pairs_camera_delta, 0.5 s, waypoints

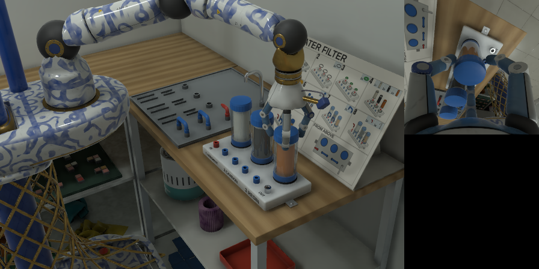R 202 4 1173, 6 85 52, -93 23 -28, 64, tips 0 -40 147, 33 19 146, -36 19 147. Base. Camera 782, -6 -85 -52

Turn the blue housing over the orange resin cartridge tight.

position x=+0 y=-1 z=-1 rotation rx=-3.5 ry=-51.6 rz=-31.6 grip=+4 thumb thumb_x=+0 thumb_y=-2 thumb_z=+0 index index_x=+2 index_y=+1 index_z=+0 middle middle_x=+0 middle_y=+2 middle_z=+0 | base forward=+0 left=+0 turn_left=+0.0
